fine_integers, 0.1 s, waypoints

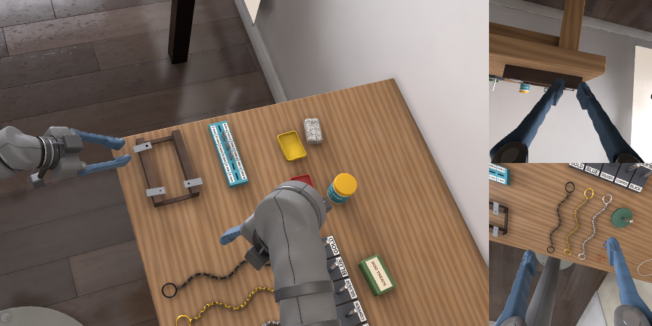R 497 -272 236, 0 0 -100, 0 -100 0, 124. L 523 122 37, 78 -34 -53, 40 92 0, 24. Camera 177 -327 1211, 41 19 -89, 69 -71 16
49723,-27180,23647,-31413,12,-8,12400,52288,12155,3737,4399,20960,-2434,2384

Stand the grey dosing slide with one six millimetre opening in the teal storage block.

49698,-27164,23646,-31416,14,-12,12400,54127,11413,2608,4309,20980,-2481,2384
